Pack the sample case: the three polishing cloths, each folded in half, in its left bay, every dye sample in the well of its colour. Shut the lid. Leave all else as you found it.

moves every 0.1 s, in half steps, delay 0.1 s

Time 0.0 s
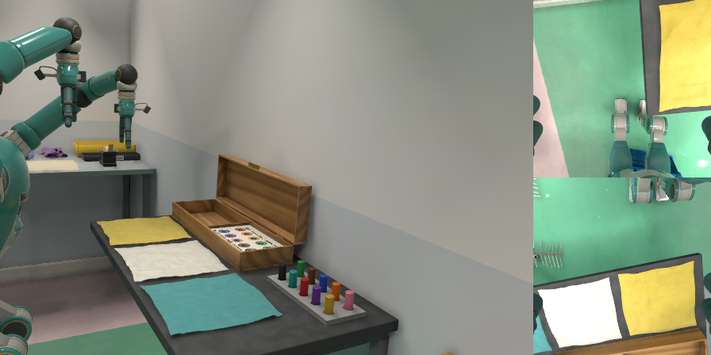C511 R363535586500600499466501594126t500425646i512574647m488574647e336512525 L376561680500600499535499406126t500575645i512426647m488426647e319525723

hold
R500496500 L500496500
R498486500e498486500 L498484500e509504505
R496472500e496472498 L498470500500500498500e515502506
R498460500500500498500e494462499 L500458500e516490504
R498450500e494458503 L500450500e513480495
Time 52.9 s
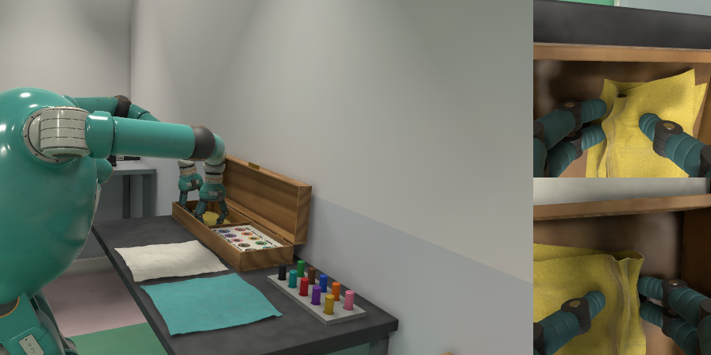C511 R459621635500600500412500452028t500478646i512522646m488523646e454543563 L441620675520597511585477547027t500523646i512479646m488479646e365533693

R493488500 L497490499i500497501
R493480500i500506501 L496482498499500503500
R494474499m500503501 L496474498498500504500m500501501
R496466501i500503501m500501501 L499466498496500505500i500502500m500502500
R497462499i500501501 L497462499497500507500i500503500
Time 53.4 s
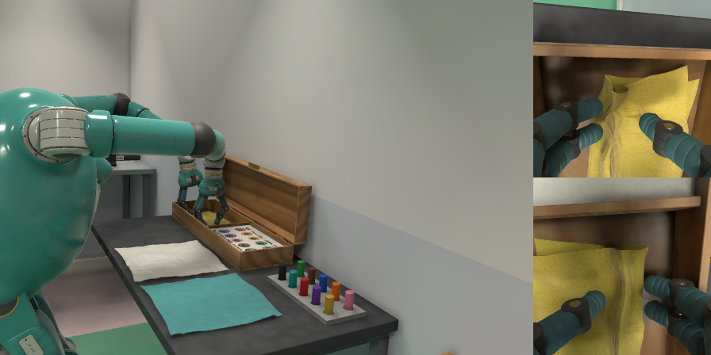C511 R458615635500600500412500452032t500478646i512527647m488527647e455540563 L440615675518598510586480547029t500523646i512476647m488478647e364530693

R500458500i500498501m500496500 L496458498497500507500e501474497
R500458500i500495500m500495499 L495460496497500507500e498474497
R499460498i500495499 L495460496496500505500e496478498
R498460497i500496499m500497499 L493460497496500505500
R497462495 L492462495497500507500
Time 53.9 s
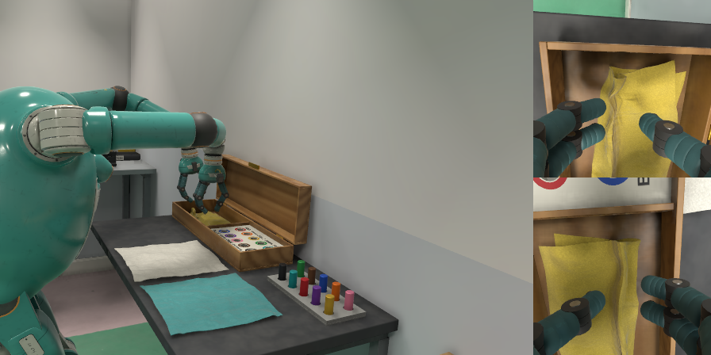C511 R458604635500600500412500452028t500478646i512522647m488522647e455533561 L438604674513599507586485548027t500523646i512479647m488479647e363524693

R495460496m500499500 L493462493499500506500
R494464494 L493466493498500504500
R496472493 L491472494498500504500
R498480497 L495480496
R499488498 L497488499
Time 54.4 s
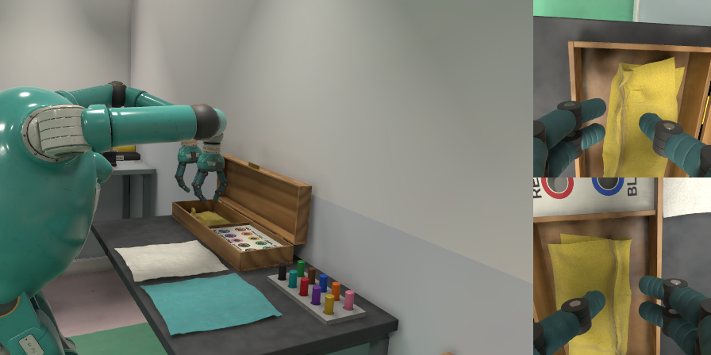C511 R456596634500600500412500452027t500478646i512522647m488521647e456528559 L436595672509599505587489548027t500523646i512479647m488479647e362520693

R499494498 L500496500
L500498500
R500500500
hold
Rt500497500i500502500m500503500
R500502493 L505504504
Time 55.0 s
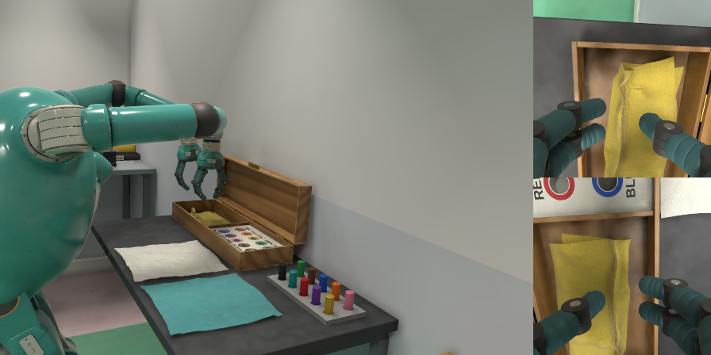C511 R456595634500600500412500452028t500477646i512522647m488522647e456528559 L436594672509599505587489548027t500523646i512479647m488479647e362520693

R498500482t500498500i500502500 L511510510
R497500471 L519516514502500496500
R495500460 L524522518503500493500
R495502448 L528530520503500493500
R494502439 L529536522505500492500
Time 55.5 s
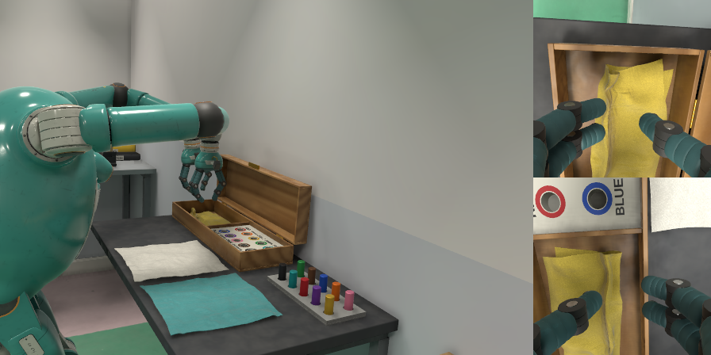C511 R455595625500600500412500452032t500475646i512524647m488524647e461527551 L442599676513599507587486548027t500523646i512479647m488479647e365523692

R493500435 L525540520505500492500
R493500435 L523542516505500492500
R493502435 L519546511
R494502437 L514546507501500497500
R494502437 L510544505
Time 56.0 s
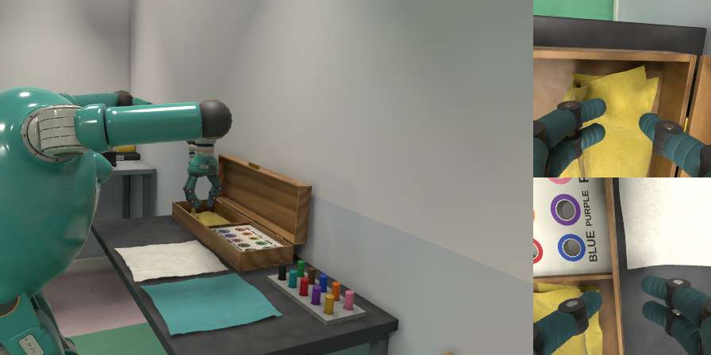C511 R453595607500600500412500452032t500475646i512524647m488524647e466525534 L447611681517598510586480548027t500523646i512479647m488479647e368530691

R493502438498502501500 L508538505e511514495
R493504438 L504530502
R493504438 L503518501
R494502437e503488443 L497510499
R494504437 L493504497499500503500
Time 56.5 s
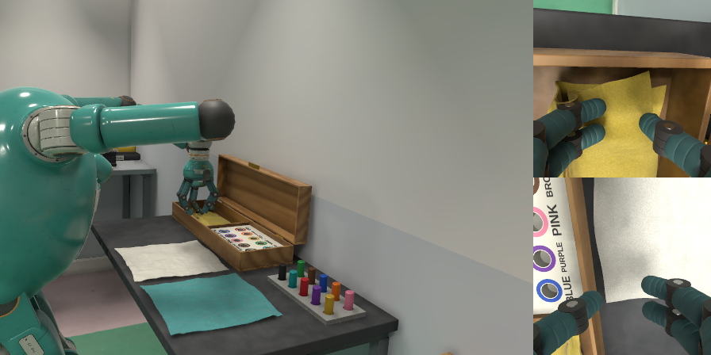C511 R452596590500600500412500453032t500475646i512524647m488524647e468523519 L448618681518598510586480548027t500523646i512479647m488479647e370533691

R493506438 L490502495498500504500
R493508438 L488502493497500507500
R493512438 L485504491497500509500
R493514438 L481504489495500510500
R493514438 L480504487494500509500
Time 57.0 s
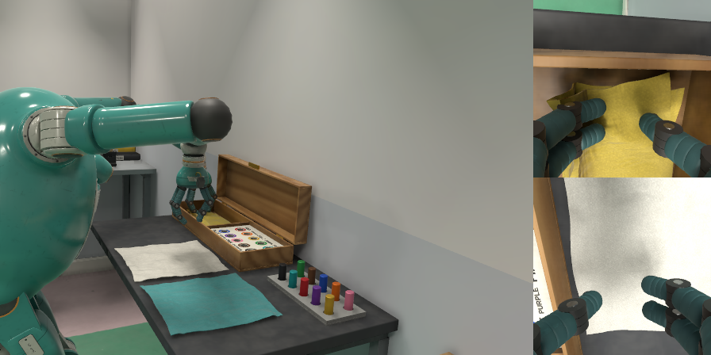C511 R449598573500600500412500453032t500475646i512524647m488524647e467523503 L444619679511599507587487548027t500523646i512479647m488479647e370534691

R493516438 L478504488494500509500
R493518438 L479502490495500510500
R494520439 L479502490495500510500
R495518448 L482502490495500508500
R494514458e484494460 L485502491495500508500
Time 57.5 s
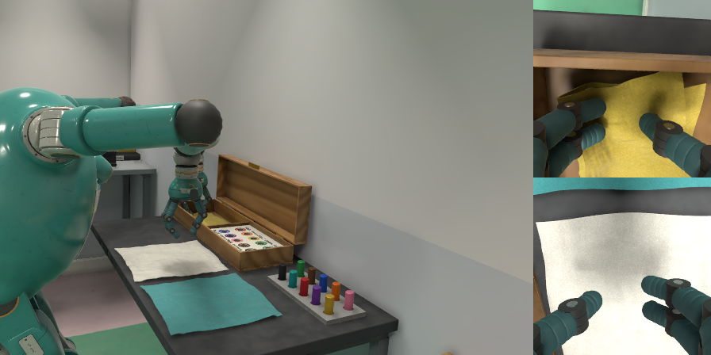C511 R447603557499600500412500453032t500475646i512524647m488524647e463524487 L439620676503600502587497549027t500523646i512479647m488479647e370534691

R496510469 L490500495
R499508479 L493500497498500504500
R498506489500500500500
hold
hold
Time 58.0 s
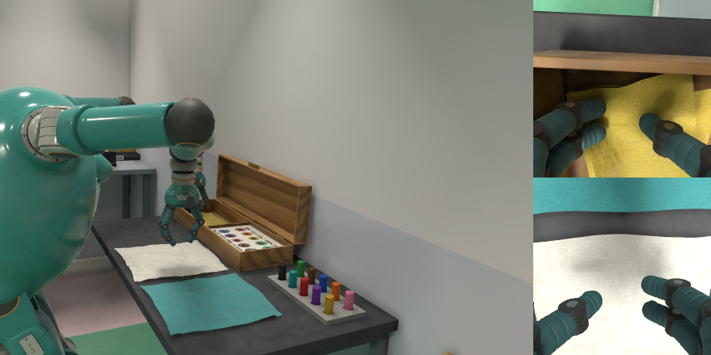C511 R447605552500600500412500453032t500475646i512524647m488524647e461523483 L437620675500600500587501549026t500523646i512479647m488479647e370534691

hold
L500502500
L500504500
L500506500
L500508500
L500508500498500501500
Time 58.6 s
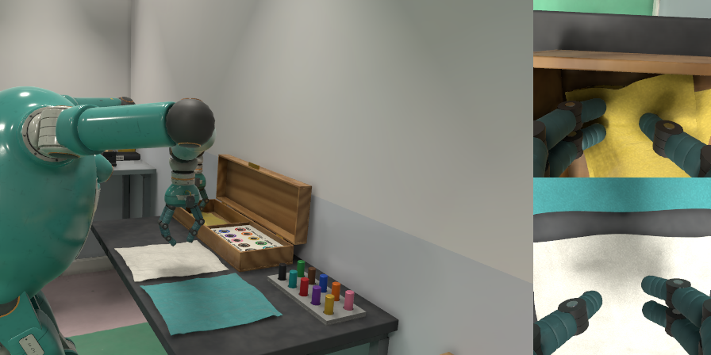C511 R447605552500600500412500453032t500475646i512524647m488524647e461523483 L437621675500600500587501549026t500523646i512479647m488479647e370534691

L500508500
Lm500499500
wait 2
L500504500t500499500
L500502500
L503502501m500498501
L507502500
L510502501
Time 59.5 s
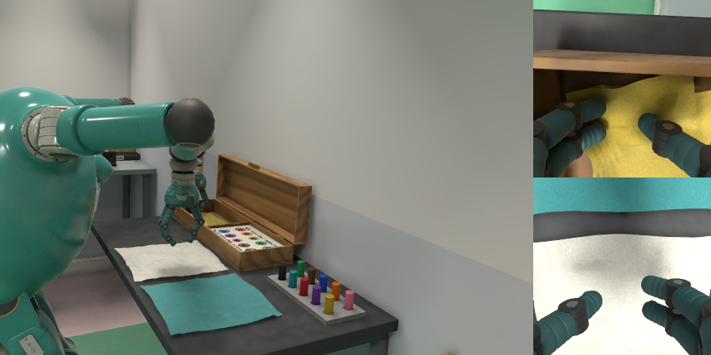C511 R447605552500600500412500453032t500475646i512524647m488524647e461523483 L437621675499600499587501549025t500521645i512479647m488479647e371535690

L511502502t500501500
L511502502
L511502502
L511502502t500502500
L511502502m500500499
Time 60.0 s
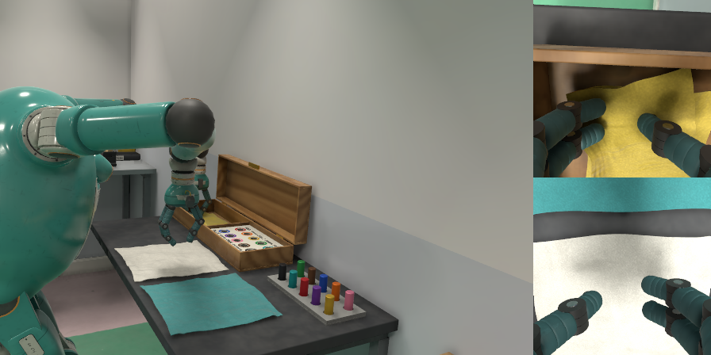C511 R447605552500600500412500453032t500475646i512524647m488524647e461523483 L440621676499600499587501549026t500521645i512479647m488478647e373536689

L509502503
L509502503i500500499m500501499
Lm500501500
hold
Lt500498500i500501500
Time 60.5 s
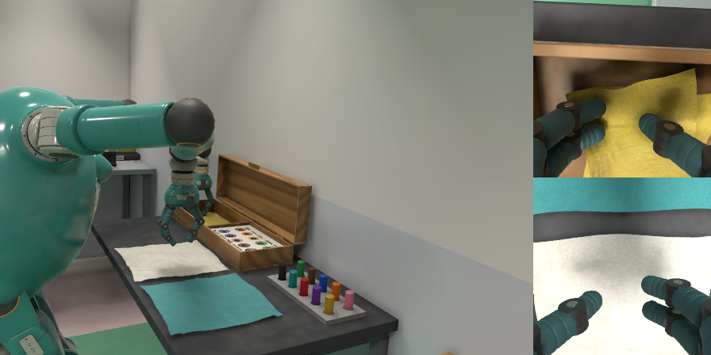C511 R447605552500600500412500453032t500475646i512524647m488524647e461523483 L442621676499600499587501549026t500522645i512479646m488479646e374536688

Lt500494498i500504499m500504499
Lt500491497i500507499m500506498
L500496500
L500488500502500499500t500497500i500503500m500503500
L499482498502500496500t500508503i500495502m500495502
L493480497502500496500
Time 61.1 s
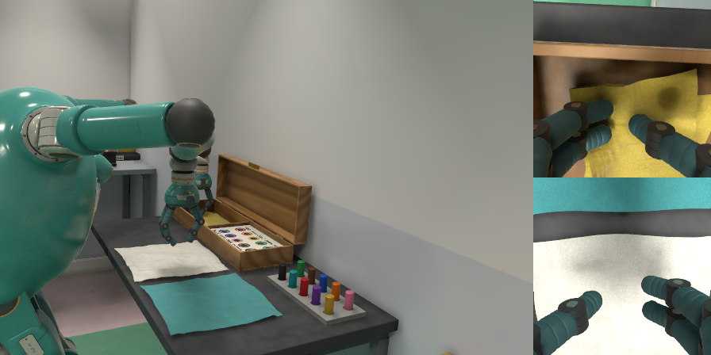C511 R447605552500600500412500453032t500475646i512524647m488524647e461523483 L442619676500600500587500549013t500514643i512485645m488484645e373535689

L488484496502500496500i500495501
L491492497
L494498499
L500500500500500500500
L500500500
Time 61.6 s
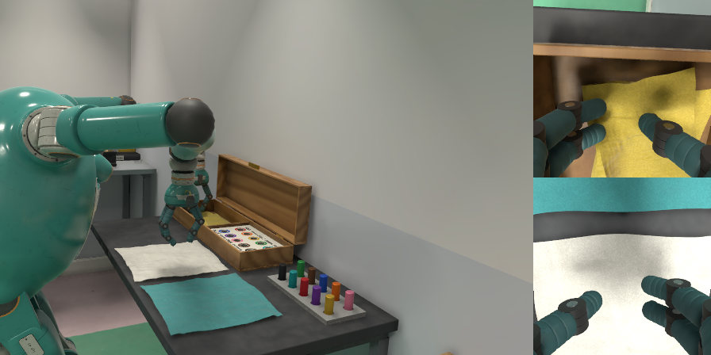C511 R447605552500600500412500453032t500475646i512524647m488524647e461523483 L440617675502600501587497549026t500522646i512479647m488479647e371533690

hold
hold
L500500500501498497500t500495500i500505500m500505500
L500498500501498494500
L500496500503496491500t500495500i500505500m500505500
L500496500506494487500t500495500i500505500m500505500
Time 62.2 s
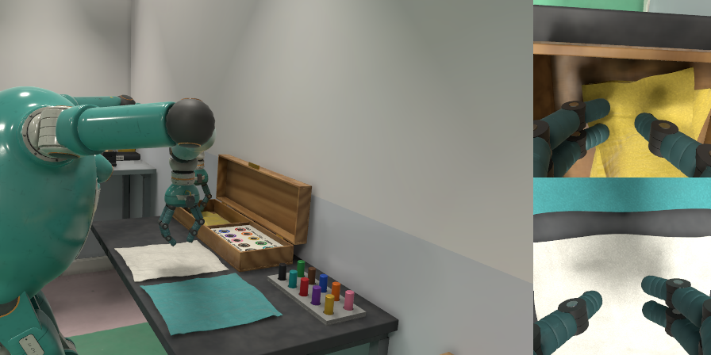C511 R447605552500600500412500453032t500475646i512524647m488524647e461523483 L440616675506600503586493550017t500518646i512483647m488483647e369532691

L499496503508492483500t500495500i500505500m500505500
L501494504508492480500t500495500i500505500m500505500
L503494505507492478500t500495500i500505500m500506500
L503498505507490478500t500495500i500505500m500506500
L504500507507490478500t500495500i500505500m500506500
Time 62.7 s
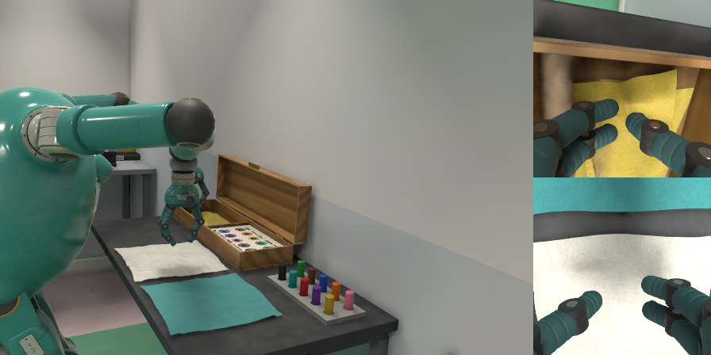C511 R447605552500600500412500453032t500475646i512524647m488524647e461523483 L441615677524597511579474555002t500510646i512490647m488491647e363531694

L505498508507490478500t500495500i500505500m500505500
L507498510507492478500t500496499i500503499m500503499
L509500511509492477500t500489495i500509496m500509496
L510500512509490477500t500481489i500515492m500516492
L510502512507490478500t500480488i500516492m500517491
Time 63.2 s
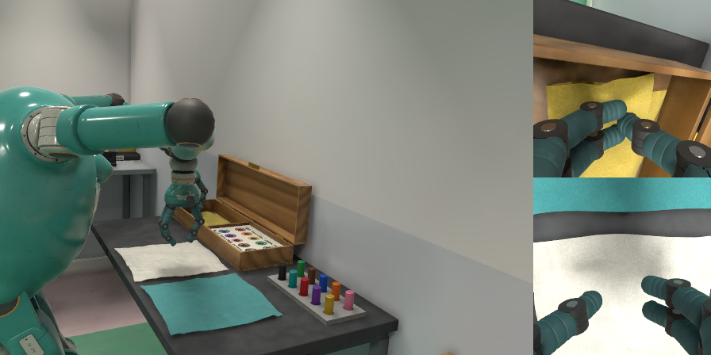C511 R447605552500600500412500453032t500475646i512524647m488524647e461523483 L444615680541589522567455559000t500503644i512497645m488497646e358533696

L510502512506492480500t500488494i500510496m500511495
L512504514506494484500t500495498i500504499m500505498e494510502
L514512517505496490500t500502500i500499500m500499500e504510499
L516520518502498496500t500501500i500499500
L512522514
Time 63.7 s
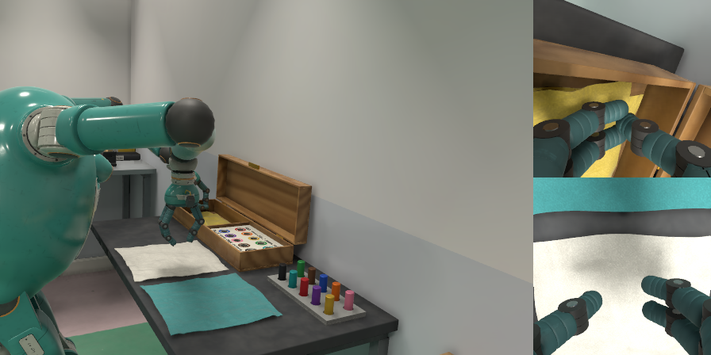C511 R447605552499600500412499453032t500475646i512524647m488524647e461523483 L447617684550582528558444560000t500505644i512496646m488497646e357536696

L509510511
L503508505m500501500
hold
hold
hold
L502504499i500501500
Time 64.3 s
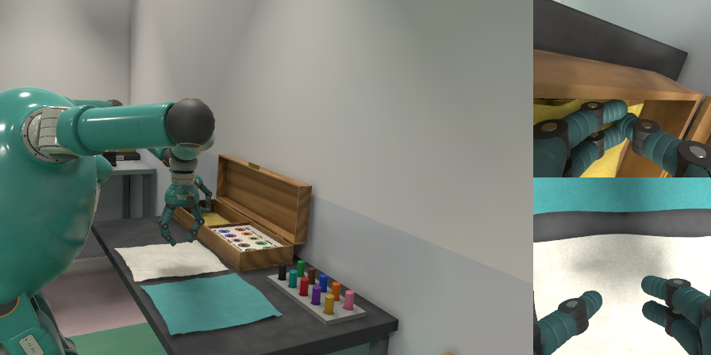C511 R447605552500600500412500453032t500475646i512524647m488524647e461523483 L448619685550582528558444560000t500505644i512496646m488496646e358537696

L501508497
L501510497
L502510499
hold
L500502500t500490495i500507497m500508496
